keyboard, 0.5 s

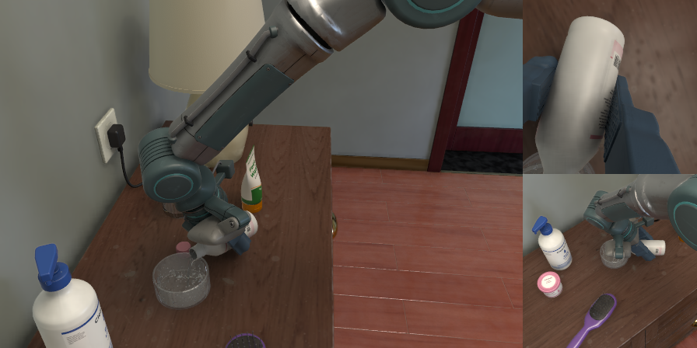R -46 550 602, 32 88 35, 74 0 -68, 45. Camera 1391, -1 56 83, 100 2 0

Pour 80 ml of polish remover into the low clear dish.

> r1 i2 l1 x2
